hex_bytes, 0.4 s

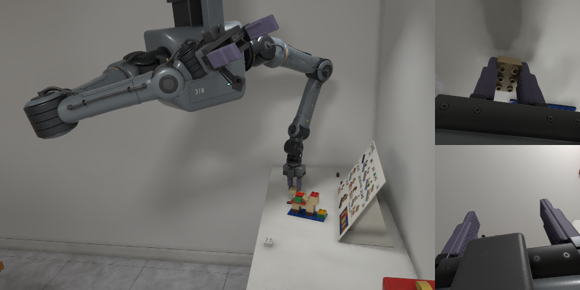R 58 40 657, 56 -23 -80, -71 36 -60, 94. L 291 800 1521, 0 100 0, 84 0 -54, 31. Base. Camera 848, -3 34 94, 100 10 0

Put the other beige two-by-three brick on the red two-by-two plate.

8008008008008008000006B195957E8007FD29CFDF800800800
